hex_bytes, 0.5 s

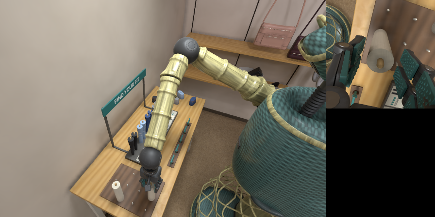R -28 797 348, 0 100 0, -92 0 39, 56. Camera 963, 2 67 74, 100 -4 0

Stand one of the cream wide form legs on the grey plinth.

8017FD8888008008007FF
